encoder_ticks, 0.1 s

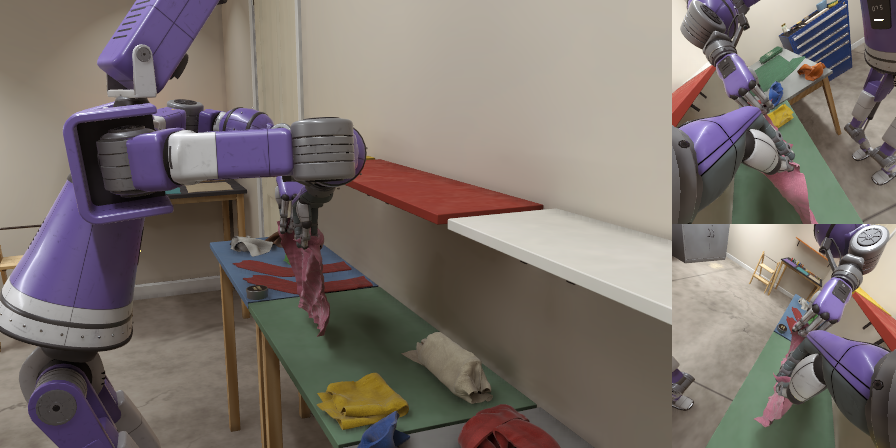R joints 113 36 -101 113 105 -47 -17, 378 25 264, -7 0 -100, 3 100 0, 0, tips 14 40 123, 20 53 125, 4 54 124, -13 52 122. L joints 122 65 -112 113 125 -59 -55, 380 179 265, -8 0 -100, 0 100 0, 0, tips 15 -38 126, 23 -50 126, 4 -49 126, -13 -48 122. Torso joints 491. Base. Camera 17 -1287 605, 31 93 -22, 95 -32 -2
3331,2452,904,3330,3245,1519,1856,0,14,40,123,20,53,125,4,54,124,-13,52,122,3436,2793,774,3329,3471,1382,1422,0,15,-38,126,23,-50,126,4,-49,126,-13,-48,122,491,0,0,2048

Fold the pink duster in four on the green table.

3313,2451,900,3341,3253,1521,1875,0,16,48,120,20,48,123,4,52,124,-12,49,121,3419,2804,767,3339,3479,1370,1426,0,16,-55,120,20,-40,122,5,-44,123,-13,-47,122,491,0,0,2048
